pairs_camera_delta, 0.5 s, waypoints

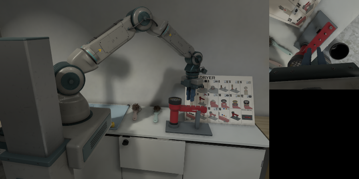R 306 50 1036, 2 95 32, 56 26 -79, 15. Base. Camera 557, -2 -95 -31

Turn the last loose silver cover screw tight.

position x=+28 y=-2 z=-6 rotation rx=-1.0 ry=-48.3 rz=-16.5 | base forward=+0 left=+0 turn_left=+0.0
